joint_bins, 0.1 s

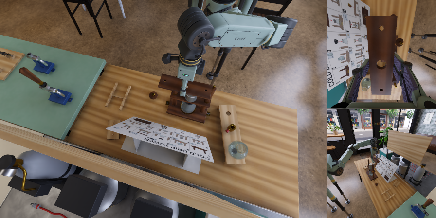R joints -44 114 69 88 65 110 36, 708 -47 331, 1 0 -100, -100 -2 -1, 57. Torso joints 582. Base. Camera 1025 -12 843, -36 -15 -92, -31 95 -3

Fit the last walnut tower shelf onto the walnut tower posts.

119 128 122 138 123 129 125 102 128 128 128 128
